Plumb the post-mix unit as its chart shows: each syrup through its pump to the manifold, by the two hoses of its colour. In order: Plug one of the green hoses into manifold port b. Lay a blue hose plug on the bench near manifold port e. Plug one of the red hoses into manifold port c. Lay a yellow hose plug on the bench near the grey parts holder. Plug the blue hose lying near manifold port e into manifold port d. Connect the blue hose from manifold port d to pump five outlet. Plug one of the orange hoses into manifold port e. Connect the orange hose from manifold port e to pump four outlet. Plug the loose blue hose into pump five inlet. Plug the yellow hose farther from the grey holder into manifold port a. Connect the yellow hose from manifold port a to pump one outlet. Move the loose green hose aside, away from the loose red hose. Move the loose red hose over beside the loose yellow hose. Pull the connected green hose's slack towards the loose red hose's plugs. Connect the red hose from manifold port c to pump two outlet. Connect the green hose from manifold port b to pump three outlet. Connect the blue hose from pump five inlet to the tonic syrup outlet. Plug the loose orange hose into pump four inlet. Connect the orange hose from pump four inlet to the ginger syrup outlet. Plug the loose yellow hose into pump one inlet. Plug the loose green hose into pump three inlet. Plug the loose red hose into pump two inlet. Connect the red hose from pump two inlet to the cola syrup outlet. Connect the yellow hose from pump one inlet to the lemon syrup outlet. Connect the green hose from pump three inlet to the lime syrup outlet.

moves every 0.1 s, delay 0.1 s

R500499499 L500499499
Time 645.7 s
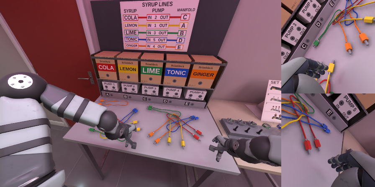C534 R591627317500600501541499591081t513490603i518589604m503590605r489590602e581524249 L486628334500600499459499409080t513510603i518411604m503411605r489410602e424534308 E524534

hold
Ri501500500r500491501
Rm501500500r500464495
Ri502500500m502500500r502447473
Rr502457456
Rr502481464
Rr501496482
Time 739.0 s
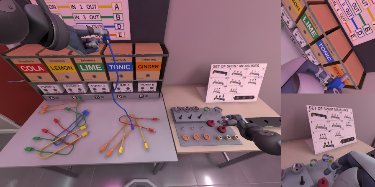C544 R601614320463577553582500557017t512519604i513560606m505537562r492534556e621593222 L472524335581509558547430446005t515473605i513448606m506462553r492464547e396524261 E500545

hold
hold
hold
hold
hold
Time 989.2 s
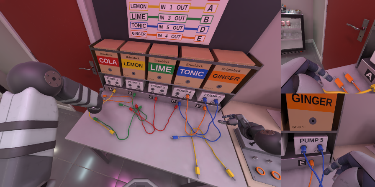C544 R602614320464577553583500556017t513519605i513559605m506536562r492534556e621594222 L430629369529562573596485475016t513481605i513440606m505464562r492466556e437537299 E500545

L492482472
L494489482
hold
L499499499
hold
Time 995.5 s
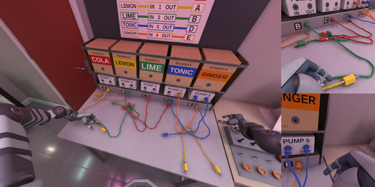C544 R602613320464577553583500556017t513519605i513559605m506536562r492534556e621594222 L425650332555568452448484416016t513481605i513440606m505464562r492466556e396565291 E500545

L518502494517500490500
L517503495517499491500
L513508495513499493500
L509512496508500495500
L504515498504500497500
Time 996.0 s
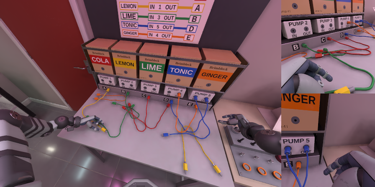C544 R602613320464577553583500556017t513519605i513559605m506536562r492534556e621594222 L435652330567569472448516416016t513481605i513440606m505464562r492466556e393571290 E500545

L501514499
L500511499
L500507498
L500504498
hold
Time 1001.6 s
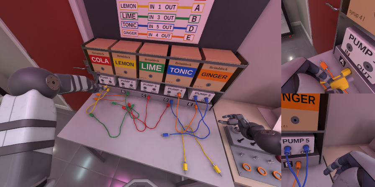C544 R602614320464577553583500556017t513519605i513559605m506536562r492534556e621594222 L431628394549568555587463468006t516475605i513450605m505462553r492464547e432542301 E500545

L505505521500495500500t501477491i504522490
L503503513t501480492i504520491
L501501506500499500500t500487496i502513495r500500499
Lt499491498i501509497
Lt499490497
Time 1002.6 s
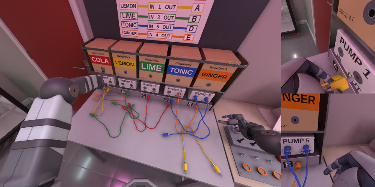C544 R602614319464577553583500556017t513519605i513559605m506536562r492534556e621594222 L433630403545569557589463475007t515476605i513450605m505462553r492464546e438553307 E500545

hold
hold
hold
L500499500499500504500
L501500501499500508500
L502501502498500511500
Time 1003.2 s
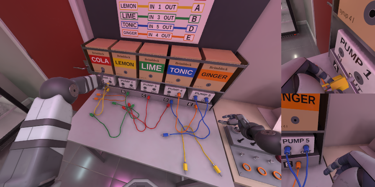C544 R602613320464577553583500556017t513519605i513559605m506536562r492534556e621594222 L433630403543570557590465475007t515476605i513450605m505462553r492464546e439553307 E500545

L501501503498500513500
L501500502498500511500
L501500501499500508500
hold
hold
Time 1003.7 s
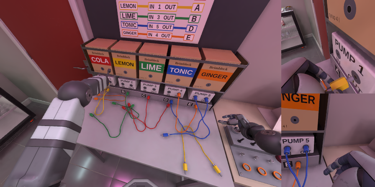C544 R602614319464577553583500556017t513519605i513559605m506536562r492534556e621594222 L433631405529579554595482475007t515476605i513450605m505462553r492464546e447558308 E500545

hold
hold
L499498499
L499498500499501500500
L499498500
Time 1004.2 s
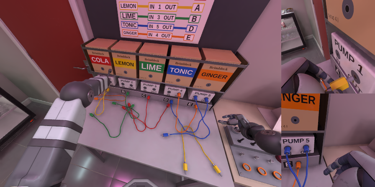C544 R602614319464577553583500556017t513519605i513559605m506536562r492534556e621594222 L433631405528579554595483475007t515476605i513450605m505462553r492464546e448558308 E500545

L499499500
L500499501
L500499502
L500500502502500500500
L500500502504499499500
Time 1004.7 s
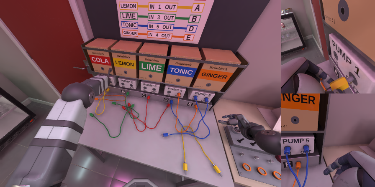C544 R602614319464577553583500556017t513519605i513559605m506536562r492534556e621594222 L434631407529579554595483475007t515476605i513450605m505462553r492464546e448560308 E500545

L500500501506499498500
L500499500507499498500
L500499500505499499500t501484495i503517493r500500501
Lt502481494i504519492
Lt502478492i504522490
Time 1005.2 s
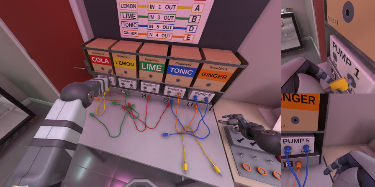C544 R602613320464577553583500556017t513519605i513559605m506536562r492534556e621594222 L434631408529574561595483475007t515476605i513450605m505462553r492464546e448560309 E500545

Lt503475490i505525488
Lt504472488i506527486
Li506528485
Li506527485
L500499501503500499500t505460477i509538473
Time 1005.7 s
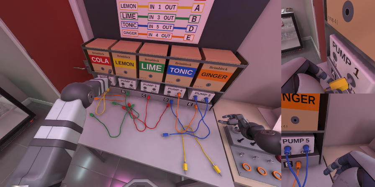C544 R602613320464577553583500556017t513519605i513559605m506536562r492534556e621594222 L434631408529574561595483475006t515475604i513450605m505462553r492464547e448560309 E500545

L501499501507499498500t506456471i511541467
L501498501509498497500t507455469i512542465
L502498502511498497500
L503499502513498497500t507458471i512545463
L504500503515498496500t507461474i513547462e504506501
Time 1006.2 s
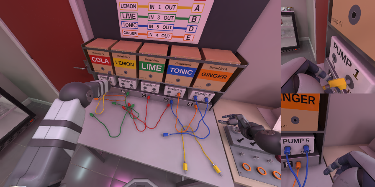C544 R602613320464577553583500556017t513519605i513559605m506536562r492534556e621594223 L435631408530563571595483475003t514470603i513446606m505462553r492464547e447559309 E500545

L504498505512498496500t506461472i512548464
L506496507
L506497507
L506497506502500500500
L506496508
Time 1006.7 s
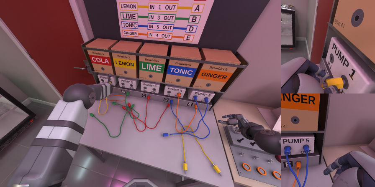C544 R602614320464577553583500556017t513519605i513559605m506536562r492534556e621594223 L437631410530553579595482476000t512465601i512442606m505462553r492464547e449561309 E500545

L507496509
L507496509
L508496510t508466475
L508496510
L508495510
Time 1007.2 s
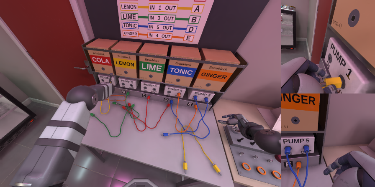C544 R602613320464577553583500556017t513519605i513559605m506536562r492534556e622594224 L438631412529553579596483477000t511463600i512440606m505462553r492464547e450563311 E500545

L508495511
L508495511
hold
L506495508
Lt508470477
hold
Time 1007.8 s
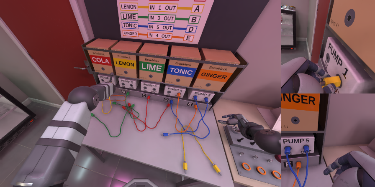C544 R602613320464577553583500556017t513519605i513559605m506536562r492534556e622594224 L439630412529554579596483477000t512461600i511438606m505462553r492464547e451564311 E500545

Li513554466
L502496506t506474482i511550472m500500501
L497498503t503492496i506535488m500501504r500502503
L493500501t501512503i502510498m500500505r500501505
L492501500t501517503i501500499m500501506r500503506
L495501499t501516502m500500503r500502507
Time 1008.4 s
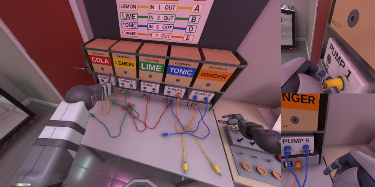C544 R602614320464577553583500556017t513519605i513559605m506536562r492534556e621594223 L437631412529553580596483476003t512468602i512443606m505463556r492465549e449563310 E500545

Lm500500502r499500507
L496497493499501500500t500504501m500500502r499499506
L494493487497501501500t500499500
L493488480495501501500t500498500m500500502
L492484474494501501500m500500502r500500499
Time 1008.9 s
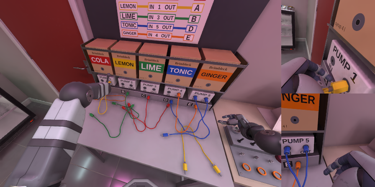C544 R602614320464577553583500556017t513519605i513559605m506536562r492534556e621594222 L434629407530555578595483475018t513482604i513440605m505463561r491466558e447559308 E500545

L491484465495501501500r501500498
L490488456496501501500r501500497
L489493450497500501500
L488497448r500500499e497471483
L487498447498500501500
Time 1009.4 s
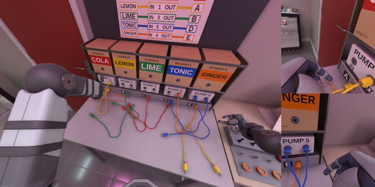C544 R602614320464577553583500556017t513519605i513559605m506536562r492534556e621594222 L430623386530561573595483475017t513481604i513440605m505464562r492466555e443539301 E500545

L486497446498501501500
L483496446498502502500
L479495446497504503500
L475494448497507504500
L471493449497510505500
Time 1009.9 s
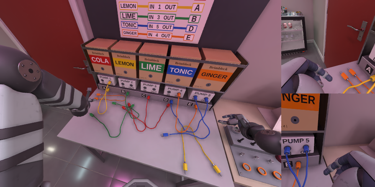C544 R602613320463577553583500556017t513519605i513559605m506536562r492534556e621594222 L421621357531565569595486472017t513481604i513440605m505464562r492466555e438525290 E500545

L468492450496512506500
L466491452496513507500
L465491452497513508500e446493448
L466492452497514508500e462495454
L472492459498513507500e480496468
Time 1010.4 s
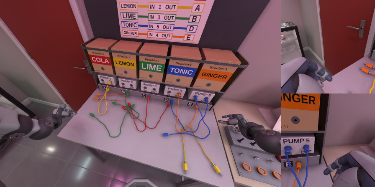C544 R602613320464577553583500556017t513519605i513559605m506536562r492534556e621594222 L405617333536572559589494454017t513481604i513440605m505464562r492466555e412517268 E500545

L479493471499510506500e491498481
L488496483499506504500e496499491
L495498493500502502500e499500497
hold
hold
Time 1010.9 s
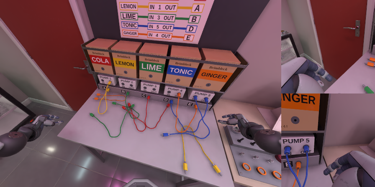C544 R602614320464577553583500556017t513519605i513559605m506536562r492534556e621593223 L396615320537577552581500442017t513481604i513440605m505464562r492466555e406515259 E500545

hold
B500502499
B500507496
B499515493
B499522489
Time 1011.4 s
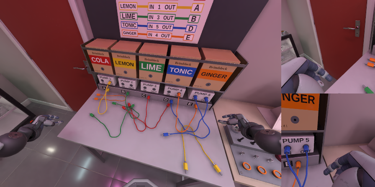C544 R602614320463577553583501556017t513519605i513559605m506536562r492534556e621594223 L396614320537577553581501442017t513481604i513440605m505464562r492466555e406515258 E500545

B499530485
B499536482
B498543479
B498548477
B498553474
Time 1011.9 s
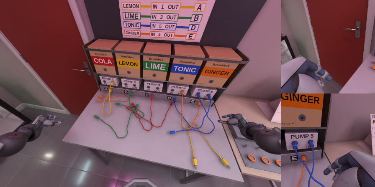C544 R602613320464577553583500556017t513519605i513559605m506536562r492534556e624593224 L395614320537577553581500442017t513481604i513440605m505464562r492466555e408516258 E500545

B499557472
B499561470
B499565468
B499567467
B499567467
